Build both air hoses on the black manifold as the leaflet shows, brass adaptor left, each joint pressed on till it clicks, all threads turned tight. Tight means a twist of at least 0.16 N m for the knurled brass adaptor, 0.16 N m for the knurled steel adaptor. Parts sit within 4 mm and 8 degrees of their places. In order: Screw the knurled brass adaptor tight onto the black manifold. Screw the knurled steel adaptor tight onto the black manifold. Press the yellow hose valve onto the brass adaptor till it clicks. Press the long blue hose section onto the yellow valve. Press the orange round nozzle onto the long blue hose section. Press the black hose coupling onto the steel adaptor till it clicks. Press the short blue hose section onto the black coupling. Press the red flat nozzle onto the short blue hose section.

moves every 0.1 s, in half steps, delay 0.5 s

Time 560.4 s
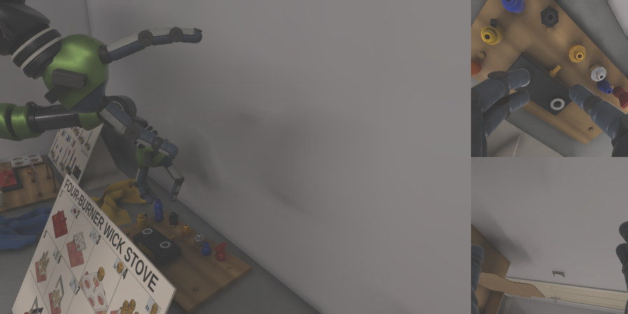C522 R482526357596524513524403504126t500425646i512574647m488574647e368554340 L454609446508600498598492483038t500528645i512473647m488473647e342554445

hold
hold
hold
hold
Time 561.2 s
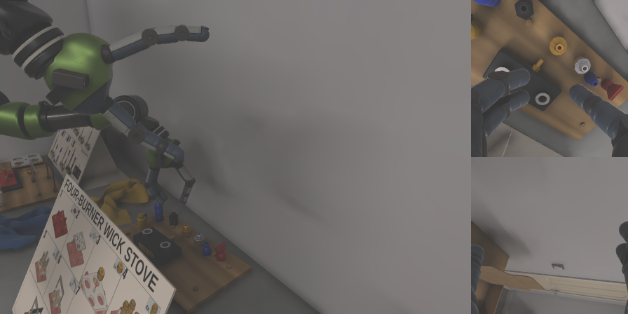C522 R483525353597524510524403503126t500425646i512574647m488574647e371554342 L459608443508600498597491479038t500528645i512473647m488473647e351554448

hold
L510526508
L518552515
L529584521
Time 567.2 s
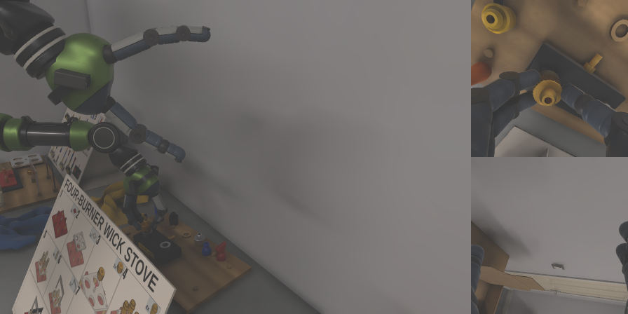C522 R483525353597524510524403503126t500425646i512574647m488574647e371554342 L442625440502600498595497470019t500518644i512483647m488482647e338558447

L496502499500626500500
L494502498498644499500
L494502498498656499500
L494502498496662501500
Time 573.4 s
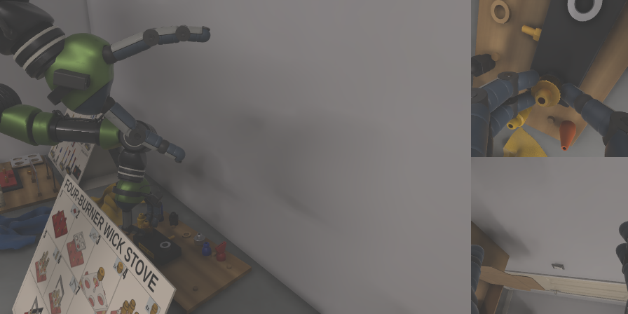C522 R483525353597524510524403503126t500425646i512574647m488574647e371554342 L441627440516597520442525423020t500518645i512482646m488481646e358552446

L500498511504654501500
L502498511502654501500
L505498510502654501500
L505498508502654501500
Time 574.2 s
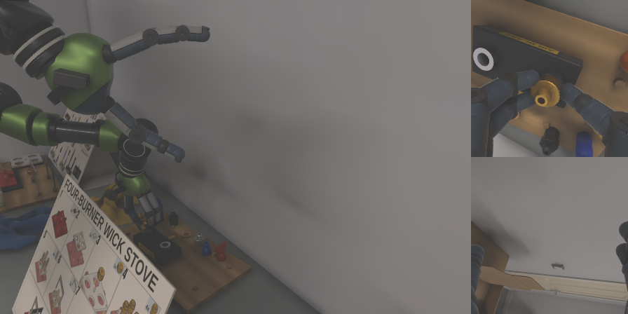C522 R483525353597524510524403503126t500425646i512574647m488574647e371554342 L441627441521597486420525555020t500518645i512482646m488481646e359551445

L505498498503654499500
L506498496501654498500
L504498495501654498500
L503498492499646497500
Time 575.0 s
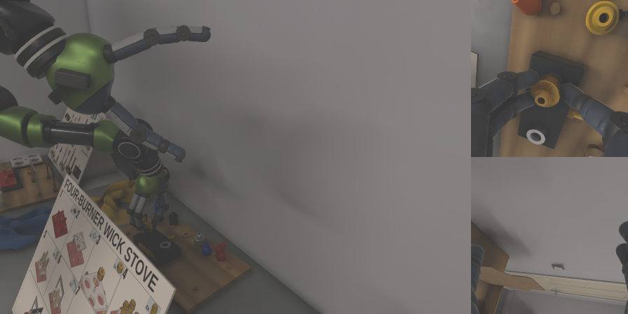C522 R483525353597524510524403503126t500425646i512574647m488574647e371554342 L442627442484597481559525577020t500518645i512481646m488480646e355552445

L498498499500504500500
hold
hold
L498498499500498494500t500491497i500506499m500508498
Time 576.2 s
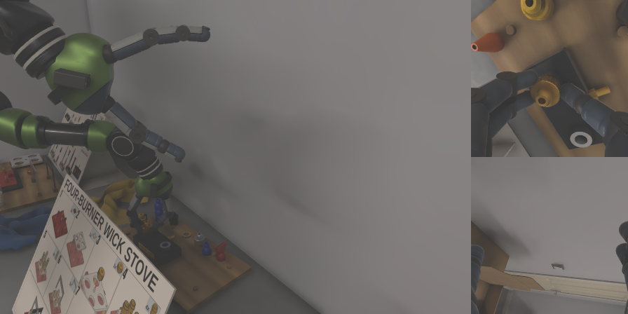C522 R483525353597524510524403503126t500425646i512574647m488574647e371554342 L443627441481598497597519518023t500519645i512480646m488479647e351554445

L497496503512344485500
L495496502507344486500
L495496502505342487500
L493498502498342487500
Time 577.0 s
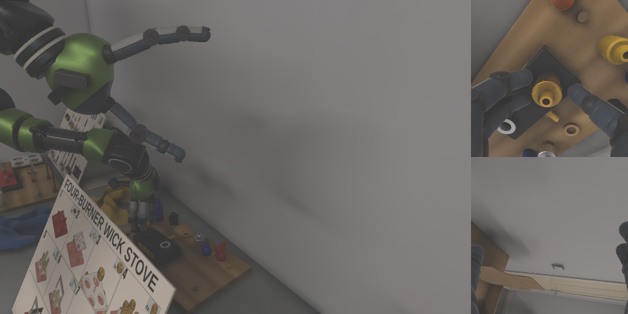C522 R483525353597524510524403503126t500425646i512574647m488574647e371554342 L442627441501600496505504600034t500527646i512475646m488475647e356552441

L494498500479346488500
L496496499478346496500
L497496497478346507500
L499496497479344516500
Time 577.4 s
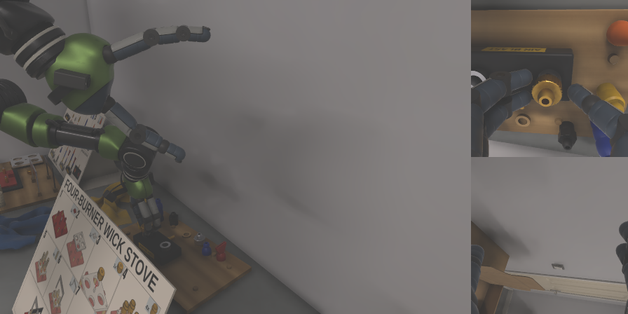C522 R483525353597524510524403503126t500425646i512574647m488574647e371554342 L441627441511599498430510571034t500527646i512475646m488475647e363548441

L501498496482344521500
L503498497485344522500
L503496497490344522500
L501496498494344521500
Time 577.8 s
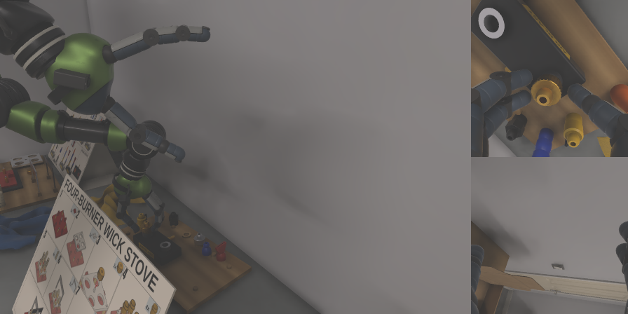C522 R483525353597524510524403503126t500425646i512574647m488574647e371554342 L441627441519598500402519497034t500527646i512475646m488475647e364549445

L501498498499344519500
L501498498505342517500
L503498499511342517500
L503498499515344516500
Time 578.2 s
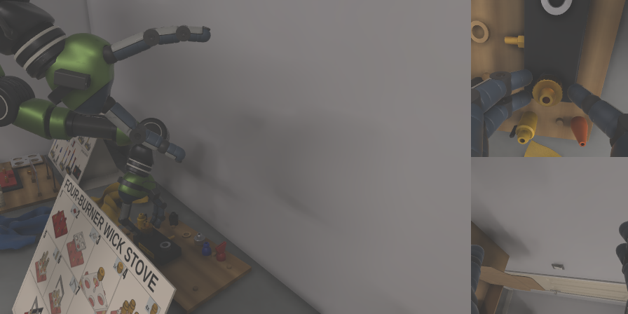C522 R483525353597524510524403503126t500425646i512574647m488574647e371554342 L442627440508600502435507424034t500527646i512475646m488475647e365548449

L504500499521344514500
L504500499526346511500
L505500498528352510500
L505498498523388506500
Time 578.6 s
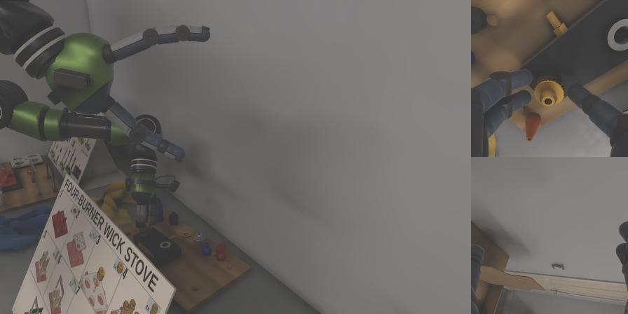C522 R483525353597524510524403503126t500425646i512574647m488574647e371554342 L442627440494600504512505401034t500527646i512475646m488475647e360551450

L505496498516432502500
L503496499509468499500
hold
hold
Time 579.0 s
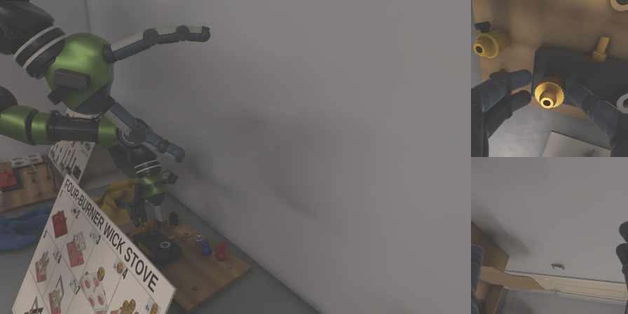C522 R483525353597524510524403503126t500425646i512574647m488574647e371554342 L442627441480598506579519442034t500527646i512475646m488475647e354553448

hold
hold
L498500499500502500500t500496500i500502501m500503500
L498500499499504502500t500495500i500504501m500505500
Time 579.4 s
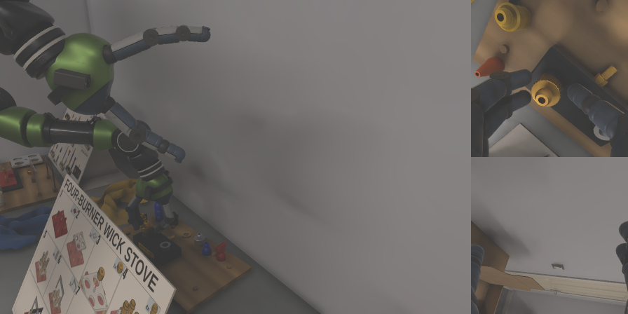C522 R483525353597524510524403503126t500425646i512574647m488574647e371554342 L443627440476597505595524478034t500527646i512475646m488475647e354553446

L498500499499506502500t500495500i500504500m500505500
L497498501499514502500t500495500i500506500m500505500
L496498499500530500500t500495500i500506500m500505500
L496498499498552499500t500495500i500505500m500501500
L495498496498586499500t500498499i500502499m500502499
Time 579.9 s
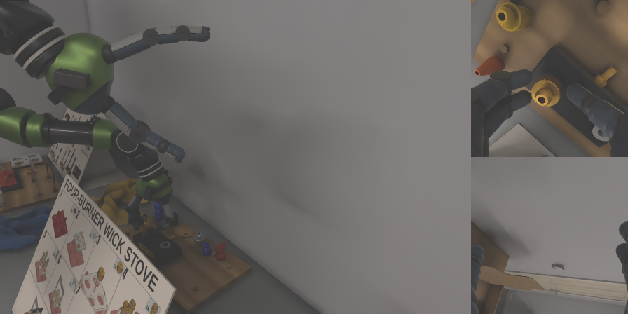C522 R483525353597524510524403503126t500425646i512574647m488574647e371554342 L443627440477597506595524479032t500525646i512476647m488476647e354553446

L493500495498616499500t500494497i500505498m500505498
L491500495500638500500t500489495i500508497m500509497
L491500495498648499500t500487495i500508497m500509497
L491498497498652499500i500508497
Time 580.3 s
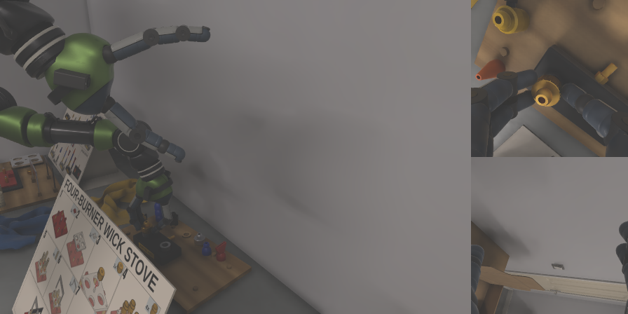C522 R483525353597524510524403503126t500425646i512574647m488574647e371554342 L443627440476597508592525470023t500520646i512481647m488480647e354553446

L490498498497654501500
L490498498497654501500
L489498500497654501500m500507498
L489498502497654501500
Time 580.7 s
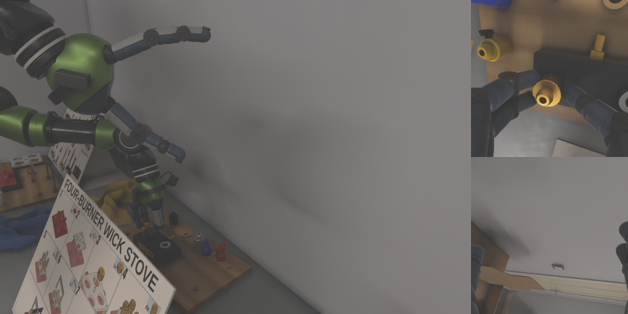C522 R483525353597524510524403503126t500425646i512574647m488574647e371554342 L442627440484597520560525424021t500520645i512482647m488482646e355553446

L490498505497654501500
L490498505499654502500
L491498507499654502500
L493498508501654503500
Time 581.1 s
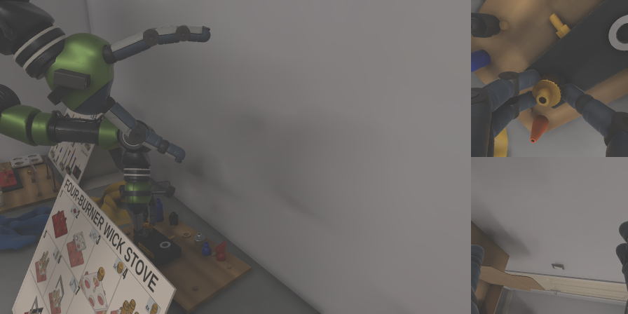C522 R483525353597524510524403503126t500425646i512574647m488574647e371554342 L442627440504597525487525404020t500519645i512482646m488482646e357552446

L495498509501654503500
L497498509501654503500
L497498509499654502500
L498498510499654502500
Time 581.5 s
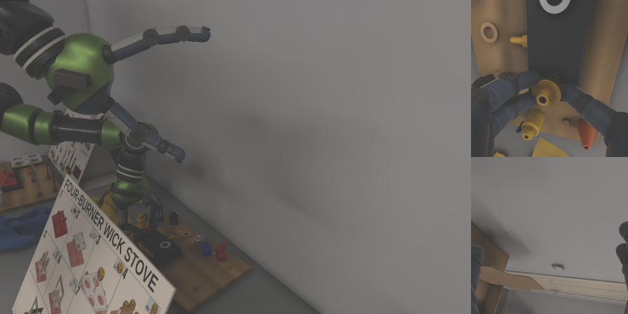C522 R483525353597524510524403503126t500425646i512574647m488574647e371554342 L441627440521597514421525444020t500519645i512482646m488482646e358551446

L501498509500654500500
L504498508502654501500
L504498508503654499500
L504498506503654499500
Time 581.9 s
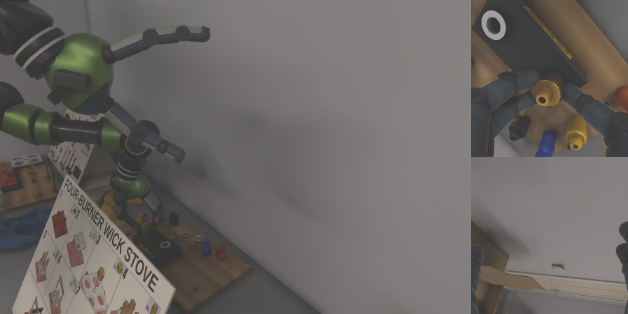C522 R483525353597524510524403503126t500425646i512574647m488574647e371554342 L441627441524597495405525519020t500519645i512482646m488482646e359551445

L505498504503654499500
L506498502502654501500
L504498499500654500500
L504498499501654498500
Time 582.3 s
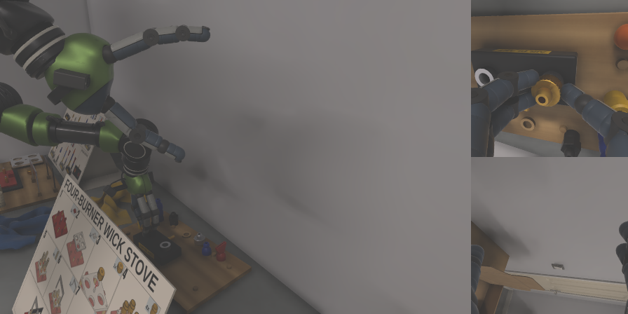C522 R483525353597524510524403503126t500425646i512574647m488574647e371554342 L441627441513597478448525582020t500519645i512482646m488482646e359551445

L503498497499654497500
L504498495501654498500
L502498494501646498500
L501498496499608496500
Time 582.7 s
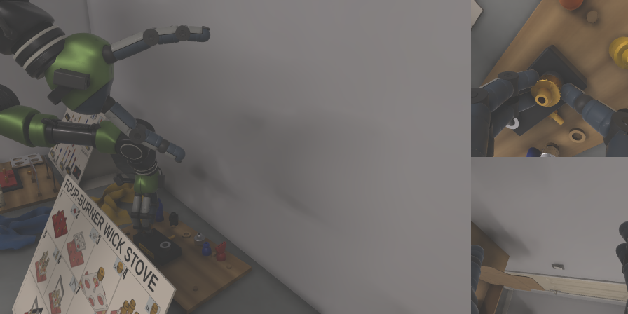C522 R483525353597524510524403503126t500425646i512574647m488574647e371554342 L442627441496597475514525596020t500519645i512482646m488482646e357552445

L501498498499564497500
L500498500499528497500
hold
L499498502
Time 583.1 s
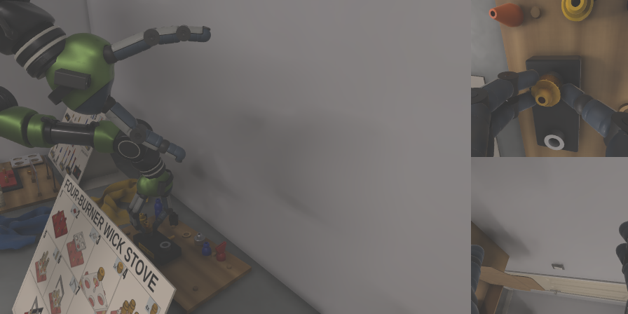C522 R483525353597524510524403503126t500425646i512574647m488574647e371554342 L443627441477597488584526547020t500519645i512482646m488482646e355553445

hold
Lt500490497i500510497m500509497
Lt500493498i500507498m500507498
L497496501500498494500t500498499i500503499m500502499
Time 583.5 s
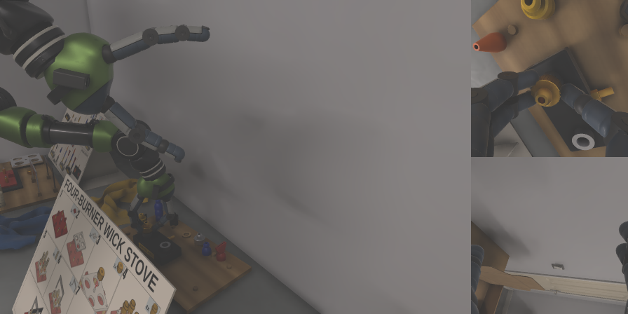C522 R483525353597524510524403503126t500425646i512574647m488574647e371554342 L443627441476597497596525513020t500518645i512481646m488481646e354553445

L497496501502494490500t500501500i500499500m500499500
L495496502503482486500t500502500i500498500m500498500
L495498502505462485500t500503500i500497500m500497500
L493498502512428485500t500504500i500496500m500496500
L493498502516396486500t500505500i500496500m500496500
L493498502517370487500
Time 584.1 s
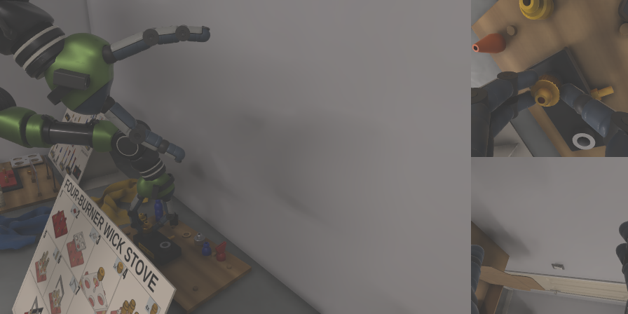C522 R483525353597524510524403503126t500425646i512574647m488574647e371554342 L443627441476597497596524513021t500518645i512481647m488481647e354553445

L495498502517354487500m500499500
L497498503514346486500
L497496503512344485500
L495498502509344486500t500501501
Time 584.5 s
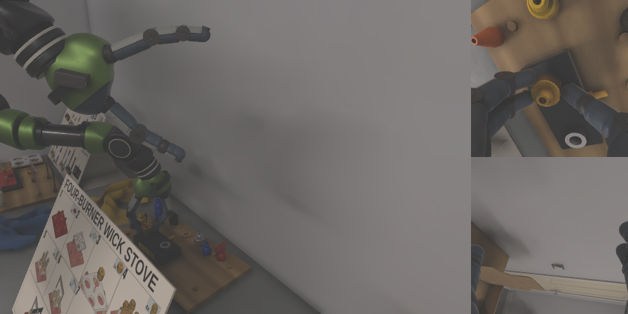C522 R483525353597524510524403503126t500425646i512574647m488574647e371554342 L443627441484599496594517529027t500522645i512478647m488477647e350555445

L495496502505344487500
L493496502500344487500t500501500
L491498501496342488500
L491498501491342488500
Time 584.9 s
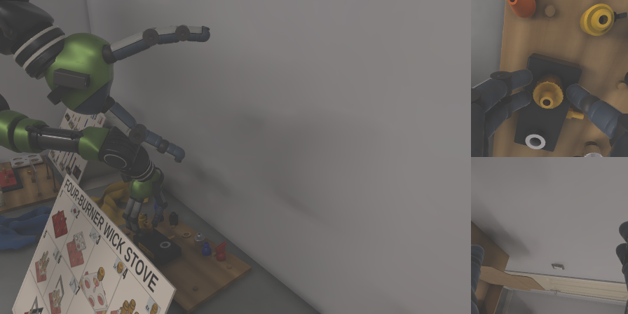C522 R483525353597524510524403503126t500425646i512574647m488574647e371554342 L442627441491599495561509579033t500525645i512475647m488475647e353553442

L491498501487344489500
L492498499481346489500
L492498499478346490500
L494498498478346496500
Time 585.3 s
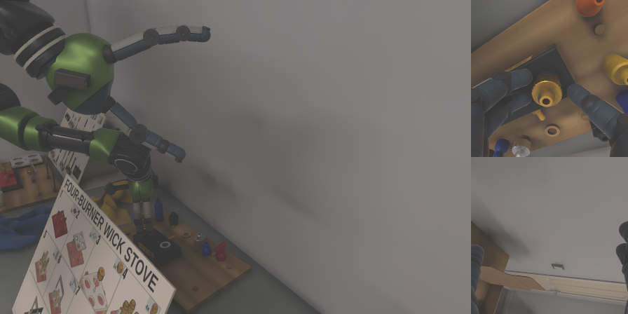C522 R483525353597524510524403503126t500425646i512574647m488574647e371554342 L442627441505600496474505596034t500526646i512475647m488475647e361550440

L497496497478344507500
L501496498481344517500
L503496497482344521500
L503496497485344522500
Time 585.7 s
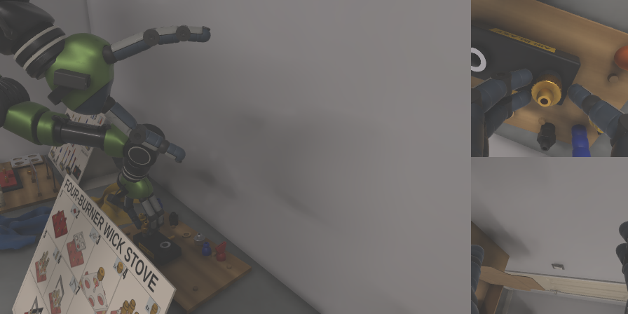C522 R483525353597524510524403503126t500425646i512574647m488574647e371554342 L441627441514599498412514546034t500526645i512475647m488475647e365548443

L503498497490344522500
L501498498497344520500
L501498498501344520500
L503498499506342519500
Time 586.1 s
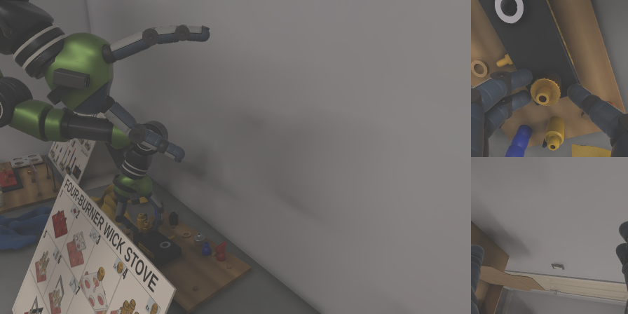C522 R483525353597524510524403503126t500425646i512574647m488574647e371554342 L441627440516599500404516476034t500526645i512475647m488475647e365548447

L503498499509342516500
L503498499515344516500
L504498499521344514500
L504500499528346512500
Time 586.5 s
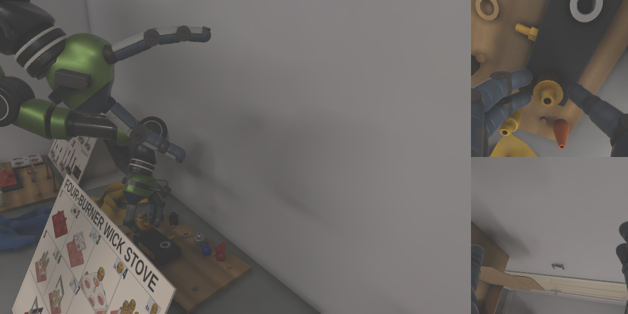C522 R483525353597524510524403503126t500425646i512574647m488574647e371554342 L442627440502600503461503408034t500526645i512475647m488475647e363549450

L505500498530352511500
L505498498525388507500
L505496498516432502500
hold
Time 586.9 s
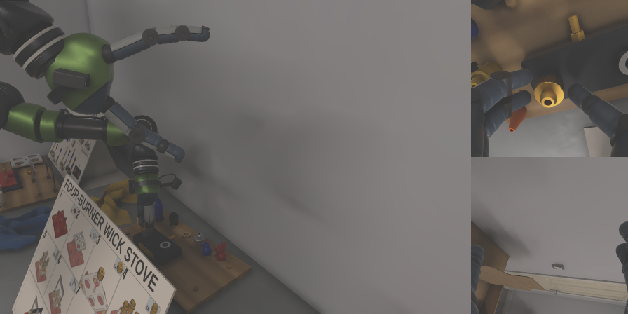C522 R483525353597524510524403503126t500425646i512574647m488574647e371554342 L442627440488599504541509409034t500526645i512475647m488475647e357552449

hold
hold
hold
hold
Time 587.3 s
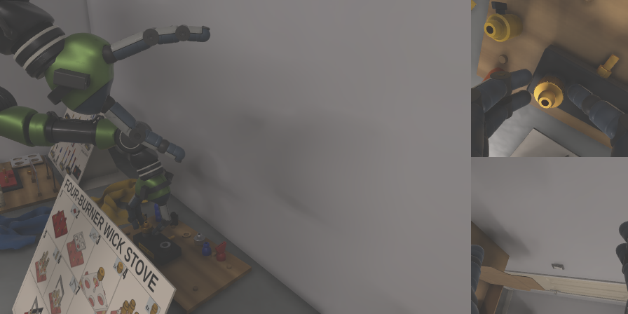C522 R483525353597524510524403503126t500425646i512574647m488574647e371554342 L442627441477597505591524465034t500526645i512475647m488475647e354553446

Lt500497500i500504500m500504500
L496500501t500496500i500505500m500505500
L496500501500506500500t500496500i500505500m500505500
L496500501500512500500t500496500i500505500m500505500
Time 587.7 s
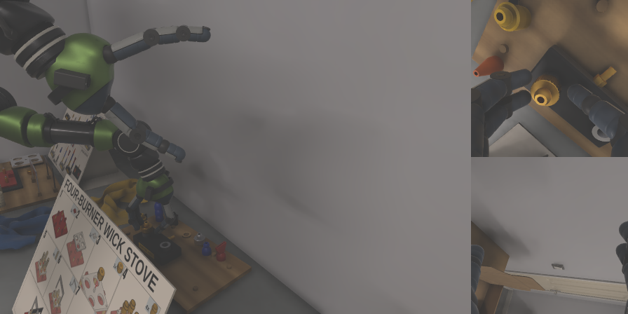C522 R483525353597524510524403503126t500425646i512574647m488574647e371554342 L443627440476597505595524478034t500526645i512475647m488475647e354553446

L498498499500530500500t500496500i500505500m500505500
L497498497498552499500t500496500i500505500m500501500
L497498497498586499500t500499500i500501499m500501499
L496498494498616499500t500496498i500504498m500505498
L494500494500638500500t500492497i500508497m500508497
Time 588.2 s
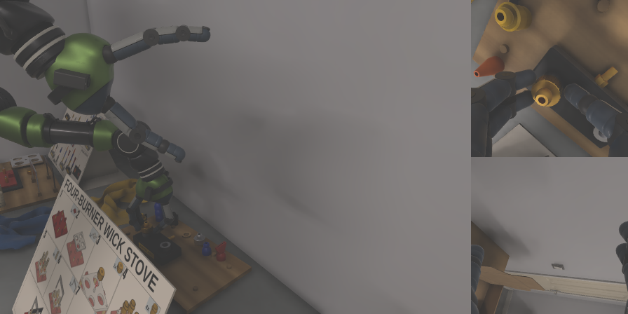C522 R483525353597524510524403503126t500425646i512574647m488574647e371554342 L443627440476597506594525478027t500523645i512479647m488479647e354553446

L491500495498648499500i500507498m500507498
L491498495498652499500t500491497i500507498m500507498
L489498496498654499500t500490497i500507498m500508498
L488498498497654501500t500489496
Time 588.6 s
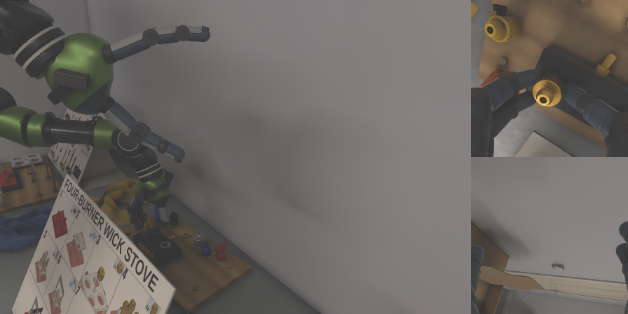C522 R483525353597524510524403503126t500425646i512574647m488574647e371554342 L443627440478597511587525457023t500521646i512481647m488481647e354553446

L487498500497654501500
L489498500497654501500i500508497
L489498502499654502500
L490498505499654502500
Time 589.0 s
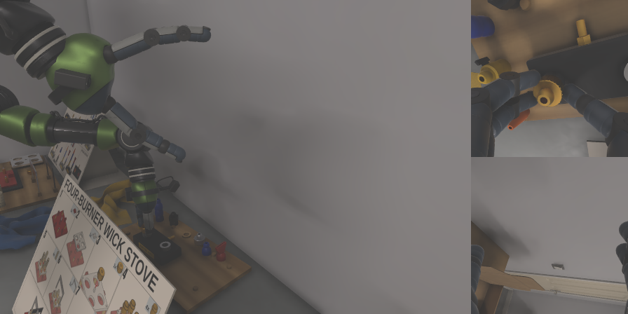C522 R483525353597524510524403503126t500425646i512574647m488574647e371554342 L442627440493597524526525407020t500520645i512483646m488483646e356552446

L491498507499654502500
L493498508499654502500
L493498508499654502500
L495498509501654503500
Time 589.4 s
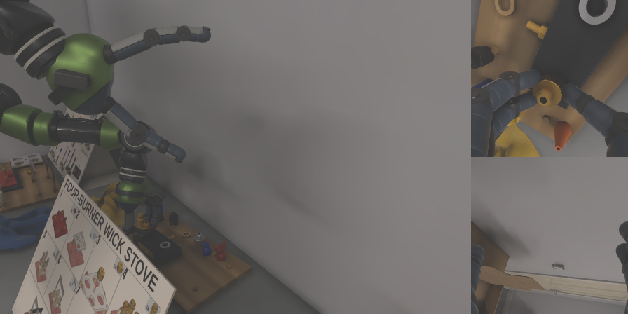C522 R483525353597524510524403503126t500425646i512574647m488574647e371554342 L441627440511597522459525412020t500520645i512483646m488482646e357552446

L497498509501654503500
L499498508502654501500
L501498509502654501500
L502498507502654501500
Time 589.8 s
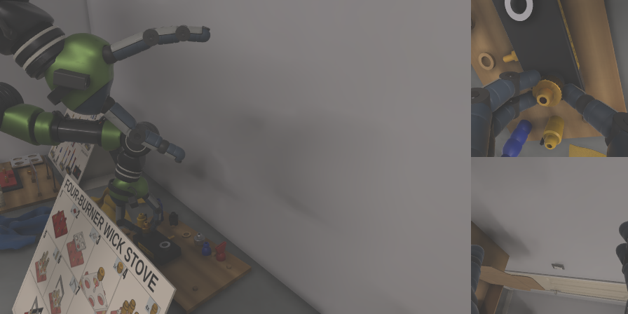C522 R483525353597524510524403503126t500425646i512574647m488574647e371554342 L441627440525597505405525479020t500520645i512483646m488482646e359551446

L504498508502654501500
L504498506502654501500
L505498504502654501500
L506498502503654499500
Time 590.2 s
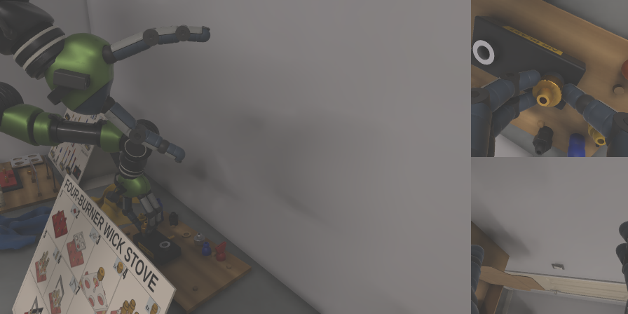C522 R483525353597524510524403503126t500425646i512574647m488574647e371554342 L441627441521597486420525554020t500520644i512483646m488482646e359551445

L506498500501654498500
L505498498501654498500
L505498498501654498500
L504498495501654498500
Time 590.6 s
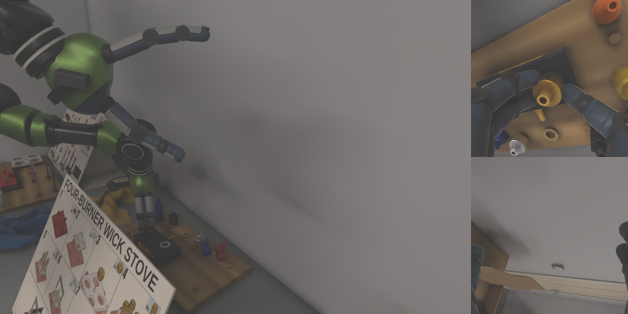C522 R483525353597524510524403503126t500425646i512574647m488574647e371554342 L442627441504597475484525595020t500520644i512483646m488482646e358551445

L504498495499646497500
L503498497499608496500
L503498499499564496500
Lt500492498i500507498m500507498
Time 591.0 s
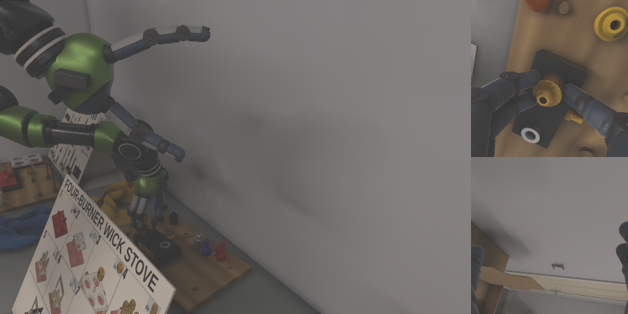C522 R483525353597524510524403503126t500425646i512574647m488574647e371554342 L442627441486597479550526582020t500520644i512483646m488482646e356552445

Lt500491497m500508497
Li500509497m500509497
L500498500
Lt500493498i500507498m500507498
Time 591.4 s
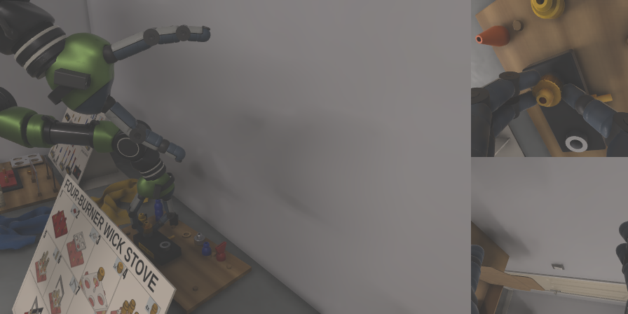C522 R483525353597524510524403503126t500425646i512574647m488574647e371554342 L443627441475597495595525520020t500519644i512483646m488482647e355553445

L500498500501498498500t500498499i500502499m500502499
L498498499501494496500t500501500i500499500m500499500
L498498499505480493500t500502500i500498500m500498500
L497498501508462495500t500504500i500497500m500497500
L495498502515426495500t500505500i500496500m500496500
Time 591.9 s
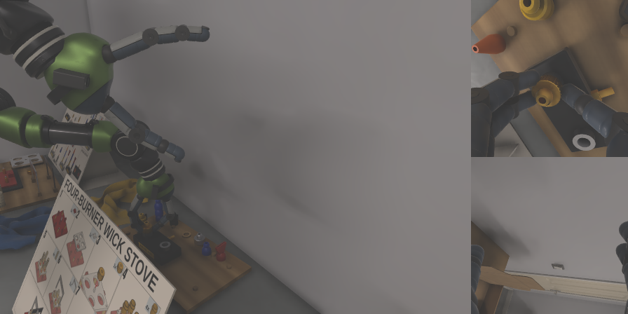C522 R483525353597524510524403503126t500425646i512574647m488574647e371554342 L443627441476597497596524513020t500519644i512482646m488482647e354553446

L495498502523392496500t500503500
L493498502527366495500i500497500m500497500
L497496503530352494500t500501501
L497496503530348494500
L496496505527346495500t500502501
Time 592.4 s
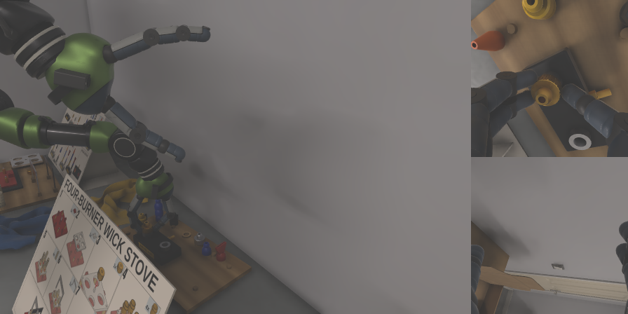C522 R483525353597524510524403503126t500425646i512574647m488574647e371554342 L443627441479598497596521520025t500521645i512479647m488479647e353554445

L495496502525346494500
L495496502523344496500
L493496502523344496500
L493496502518344496500
